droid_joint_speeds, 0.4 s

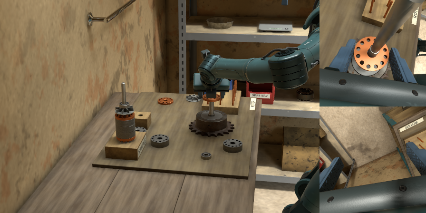R joints 147 54 -107 124 -47 98 -113, 290 -202 1194, 0 0 -100, 0 100 0, 110. L joints 65 82 -81 114 -60 44 -57, 416 251 954, 25 -69 -68, -94 -35 1, 59. Torso joints 411. Base. Camera -180 1789 1579, 42 -82 -38, -89 -45 -2

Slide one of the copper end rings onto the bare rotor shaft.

[0.00, 0.00, 0.00, 0.00, 0.00, 0.00, 0.00, 0.00, 0.00, -0.12, -0.36, -0.15, 0.09, -0.27, -0.31, 0.55, 0.000, 0.000, 0.000, 0.000]
